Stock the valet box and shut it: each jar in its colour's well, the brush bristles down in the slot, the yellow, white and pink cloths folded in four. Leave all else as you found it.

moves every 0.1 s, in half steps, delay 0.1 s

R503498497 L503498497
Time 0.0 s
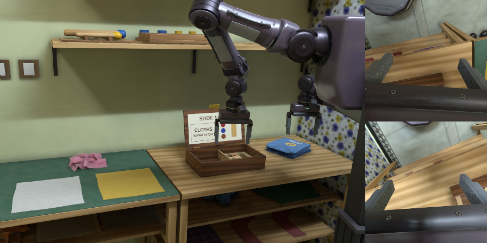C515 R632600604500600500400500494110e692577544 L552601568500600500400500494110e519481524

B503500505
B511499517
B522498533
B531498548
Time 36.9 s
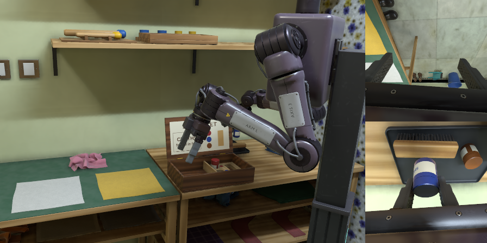C515 R578627694482590539410501457037e641576601 L506597521463592491522500403110e587574475

R542500400500498500500
R542500400
R542500400
R540500400
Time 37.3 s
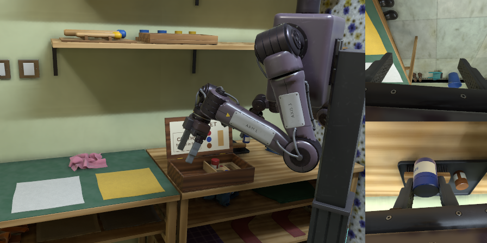C515 R586627675482590539410501456037e655572583 L506597521463592491522500403110e587574475

R523500400
R497502401
R461504413500498500500
R433504426
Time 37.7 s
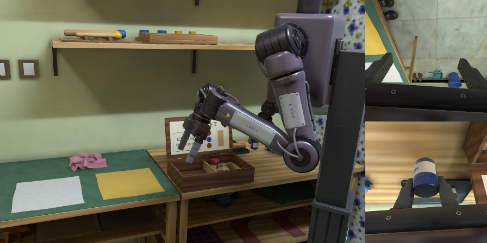C515 R592627653481590539410501456037e671560574 L506597521463592491522500403110e587574475

R416504435
R412506439499500501500
R412506439
R412506436
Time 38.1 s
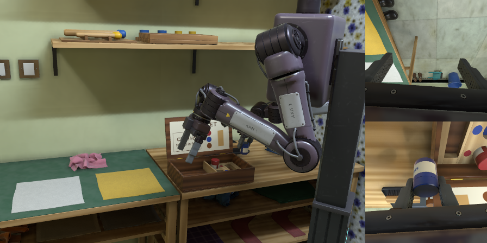C515 R575629636481590539411500455037e670562596 L506597521463592491522500403110e587574475

R415504436
R418504439
R431502448500498500500
R445500459
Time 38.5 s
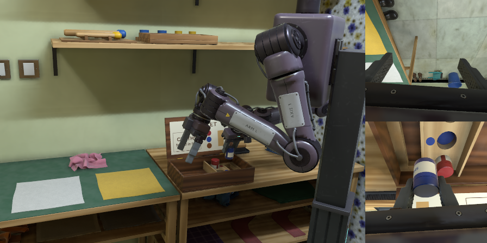C515 R558630624481590539410500455037e648569615 L506597521463592491522500403110e587574475

R471498475
hold
hold
R501498499
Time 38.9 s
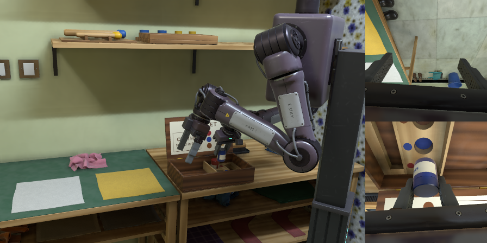C515 R548630618480590539411500455037e638571618 L506597521463592492522500403110e587574475

R500502500
R500526500
R501550499e517514453
R503558497
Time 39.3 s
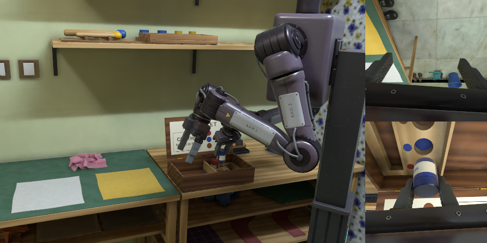C515 R548633618480590539411500455037e639572615 L506597521463592491522500403110e587574475

R504554498
R504548498
R501540499
R501522499
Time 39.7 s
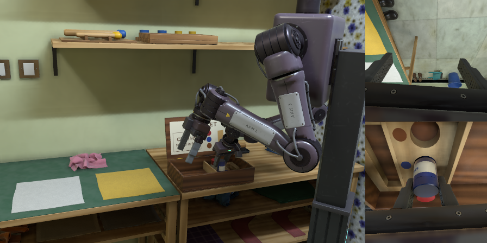C515 R548644618480590539411500455037e642574606 L506597521463592492522500403110e587574475

hold
hold
hold
hold
hold
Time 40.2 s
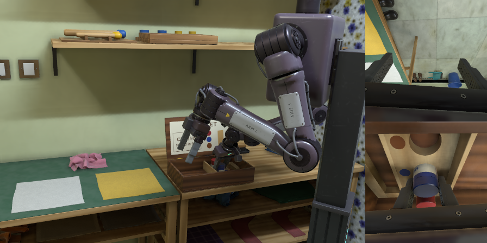C515 R548648618480590539411500455037e642575604 L506597521463592492522500403110e587574475

R503498500
hold
hold
hold
R501498501500500500511
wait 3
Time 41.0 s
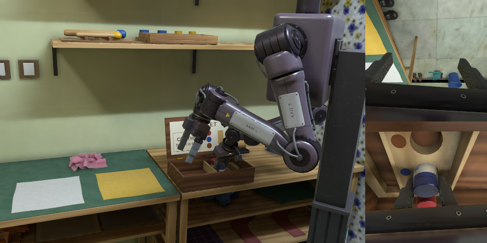C515 R548648618480590539411500455037e642575604 L506597521463592491522500403110e587574475

hold
hold
R501500499
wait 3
R501468499
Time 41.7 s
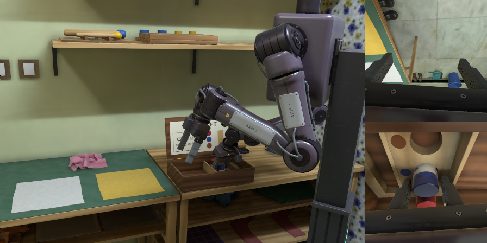C515 R548648618480590539411500455048e642575604 L506597521463592492522500403110e587574475

R504436501500500500510
R524430515500492500500
R545442531500484500500
R568466545500478500500e604464480
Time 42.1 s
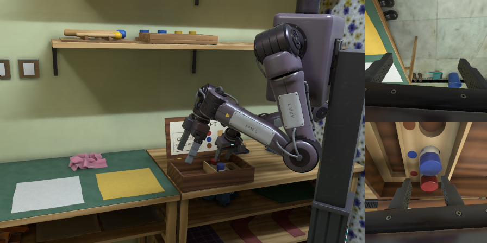C515 R552636620479590538413500451048e645572610 L505597521463592492522500403110e587574475

R581488554500474500500e617458437
R587498560500472500500
R588498561500472500500
R588498561501470501500e557460433
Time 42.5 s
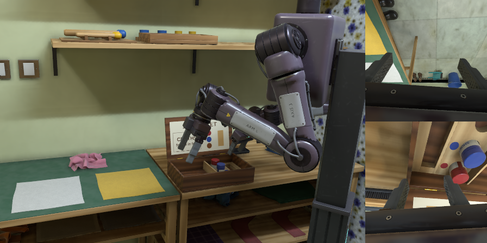C515 R569633632472590533424500435058e668564598 L506597521463592491522500403110e587574475

R587500560501470501500e544462470
R585500564500466500500e535464503
R576498569499464499500
R546498582499466499500
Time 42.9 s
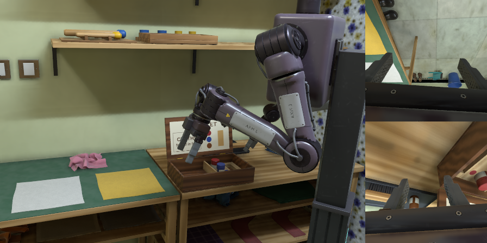C515 R587633646464590525442500418058e678555589 L506597521463592492522500403110e587574475

R514500593500470500500
R483500600501472499500e471498610
R465498596501472499500e457496619
R450498591500470500500
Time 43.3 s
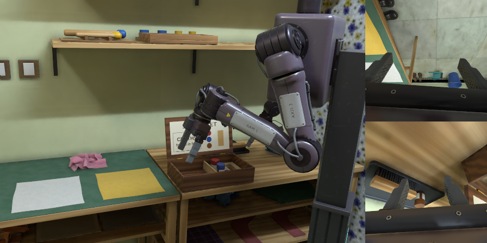C515 R589633667460590516463500407058e677553607 L506597521463592491522500403110e587574475

R442498582500468500500
R427496569500470500500
R415496552501472499500
R405496540501472499500
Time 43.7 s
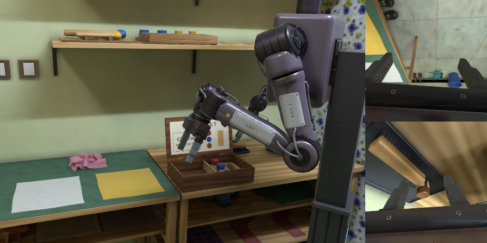C515 R574634684457590506485499401058e661554630 L506597521463592491522500403110e587574475

R402496531500472500500
R416494525501476501500
R437494517501482501500
R466494507500490500500
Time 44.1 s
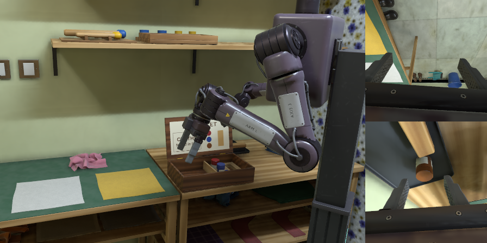C515 R557634691457590499503500400058e639554641 L506597521463592491522500403110e587574475

hold
R501496499
hold
R499502499501500501493
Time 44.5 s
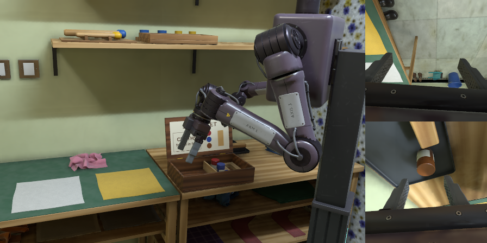C515 R552633692457590496507500400058e634554643 L506597521463592491522500403110e587574475

R493520496
R489540495
R483550495
R479552496
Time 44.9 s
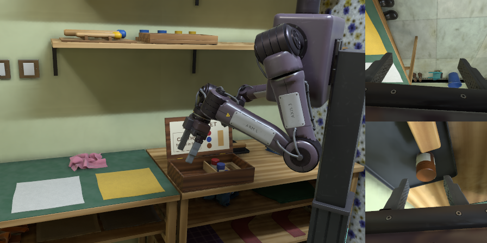C515 R550640692457590497508500400051e631555643 L506597521463592491522500403110e587574475

R480546495
R484536496
R491518497
hold
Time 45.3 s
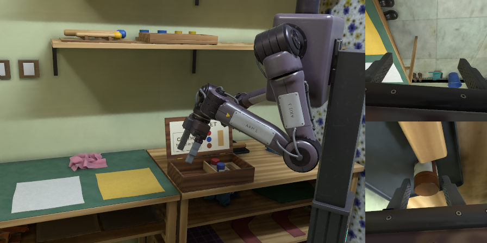C515 R546649691457590496508500400051e622556642 L506597521463592491522500403110e587574475

hold
R503498497501500499482
hold
hold
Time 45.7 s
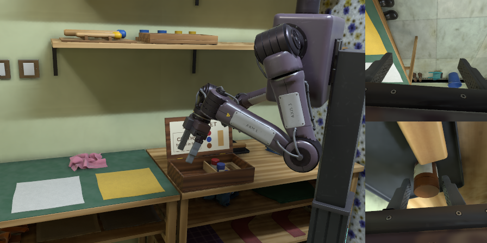C515 R546649691457590497508500400051e621556642 L506597521463592491522500403110e587574475

hold
hold
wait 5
R500496494
hold
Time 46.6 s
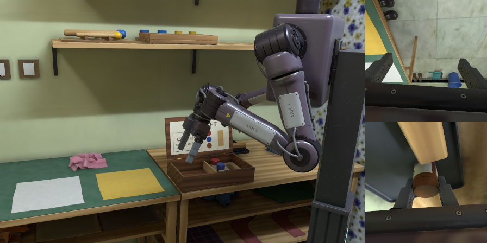C515 R546650691457590497508500400037e621556642 L506597521463592491522500403110e587574475

hold
hold
R501466499
R503434497
R513412495
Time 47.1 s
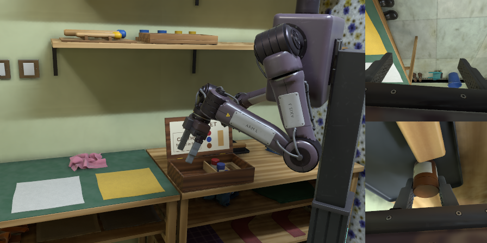C515 R546649691457590497508500400037e623556642 L506597521463592491522500403110e587574475

R524408492499502501500
R553428490499512501500
R582458486500524500500e596496477
R600480484500526500500e602496464
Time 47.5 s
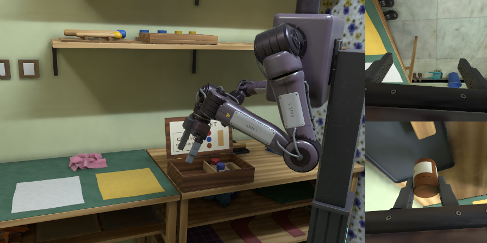C515 R552630690457590499503500400037e637554643 L506597521463592491522500403110e587574475

R603492481499526501500
R597498467499526501500
R588500454500526500500
R573500431501526499500
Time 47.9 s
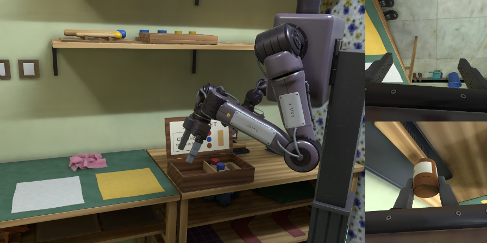C515 R571627687457590506486500401037e660552633 L506597521463592491522500403110e587574475

R557502413500528500500
R547500407500528500500
R541500404500526500500
R535500401500524500500
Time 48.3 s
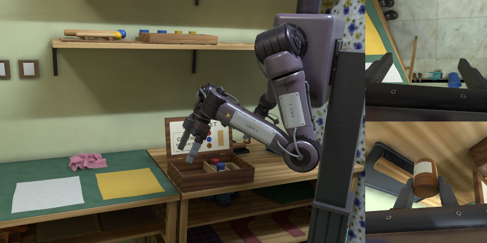C515 R587627669459590516463500407037e676551615 L506597521463592491522500403110e587574475

R525500400500524500500
R500502401500526500500
R472502407501530501500
R448502415501530501500
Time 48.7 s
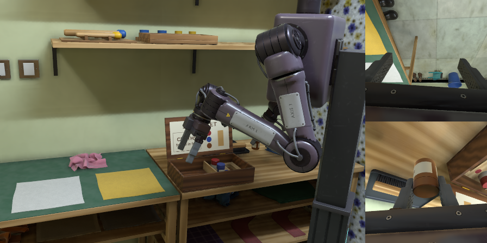C515 R592628648463590524446500416037e683550593 L506597521463592491522500403110e587574475

R434504424500526500500
R431504430500524500500
R434502435500522500500
R440502438500522500500
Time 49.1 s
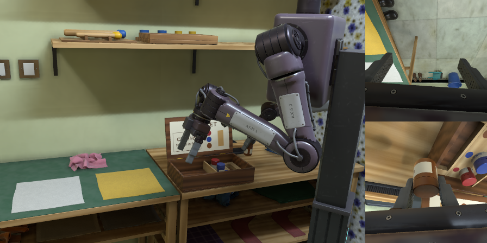C515 R578629631469590531430500429037e678555588 L506597521463592492522500403110e587574475

R443504438500522500500
R444506437500522500500
R444506437500524500500
R444504437500522500500e367560501
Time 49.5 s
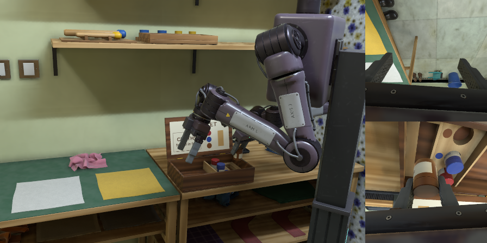C515 R565630618474590535419500441037e662566605 L506597521463592491522500403110e587574475

R450500445499518501500e405552411
R463498454500514500500e446534345
R482500469501510499500e469514369
R497500486e486502440
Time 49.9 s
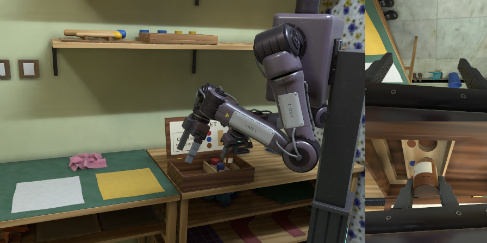C515 R554630606479590538412500452037e642577590 L505597521463592491522500403110e587574475

hold
hold
hold
hold
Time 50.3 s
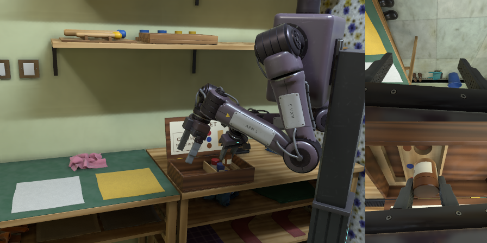C515 R553630605480590539411500454037e640577582 L506597521463592492522500403110e587574475

hold
R504500498
hold
hold
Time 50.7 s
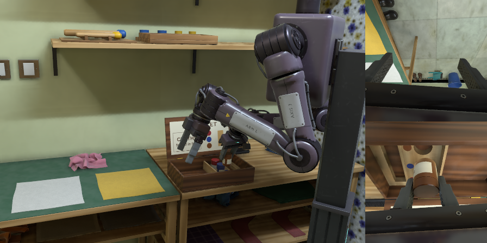C515 R553630605480590539411500454037e640577582 L506597521463592492522500403110e587574475

R501498501500502500500
hold
R503502500
R503526500e514494483
